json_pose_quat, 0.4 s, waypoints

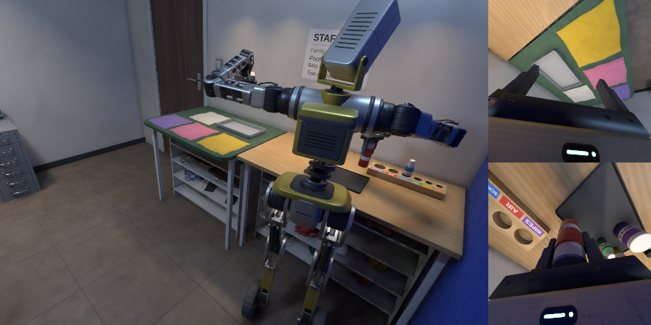R 425 -189 950, -1 0 -100, -74 67 1, 47. L 409 520 1143, 27 15 -95, -49 87 0, 110. Base. Camera -879 -68 1451, 81 35 -47, 42 -90 6
{"right": {"position": [0.425, -0.189, 0.950], "rotation": [0.004, 0.404, -0.915, -0.004], "gripper": 0.047}, "left": {"position": [0.409, 0.520, 1.143], "rotation": [0.151, -0.253, 0.955, 0.040], "gripper": 0.110}, "base": [0.000, 0.000, 0.000]}

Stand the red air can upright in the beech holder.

{"right": {"position": [0.512, -0.329, 0.948], "rotation": [0.001, 0.405, -0.914, 0.000], "gripper": 0.044}}
